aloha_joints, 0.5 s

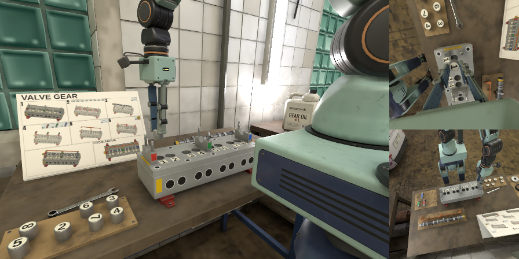R joints -34 23 -11 114 7 43 -76, 423 189 1020, 0 1 -100, 99 10 0, 29. Torso joints 440. Base. Camera -89 393 1159, 81 -52 -27, -53 -85 2
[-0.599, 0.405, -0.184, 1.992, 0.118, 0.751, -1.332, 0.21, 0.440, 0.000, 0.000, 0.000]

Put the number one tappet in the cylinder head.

[-0.597, 0.432, -0.180, 1.999, 0.117, 0.720, -1.329, 0.15, 0.440, 0.000, 0.000, 0.000]
